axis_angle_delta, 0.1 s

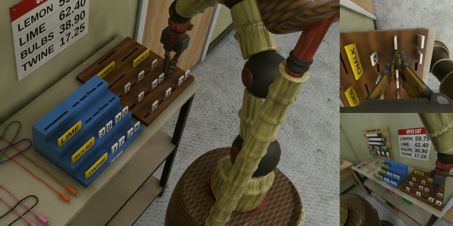R 571 -235 51, 0 0 -100, -97 -22 0, 5. Camera -227 766 1302, 39 -52 -76, -66 -73 17

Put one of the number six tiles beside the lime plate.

position: 0.0 0.1 2.0; rotation: -0.43 -0.90 -0.09 0.1; gripper: 0.0
